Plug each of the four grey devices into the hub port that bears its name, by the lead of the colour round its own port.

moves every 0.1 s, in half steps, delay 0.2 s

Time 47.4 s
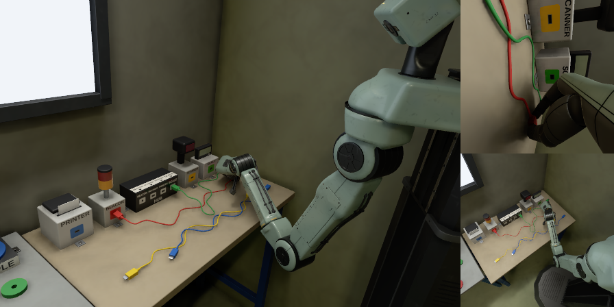C523 R520662563539566564418493557004t518538649i521570651m508552589r487548579e566661447

R500476500t502509498i501493498m500500496r500500497
R500476500m500500496r500500497
R500484500m500500496r500501497
Rm500500496r500501497
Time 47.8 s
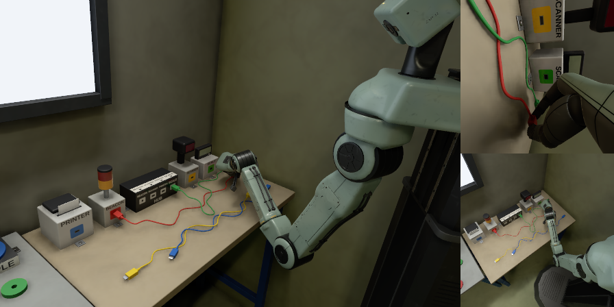C523 R520658563539566564418493557004t518538649i521570650m508552584r487548574e565660449

hold
Rm500500496r500501497
R498500498
R487496482500492500500
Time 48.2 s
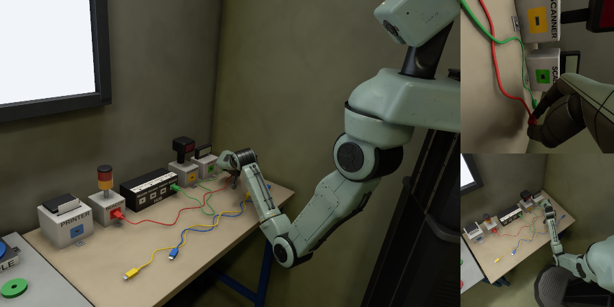C523 R520657563539566564418493557004t518538649i521570650m508552579r487549571e565660449

R477490463500480500500m500502498r500502498
R466486448500472500500
R457486438500468500500i502491497
R454486434500468500500
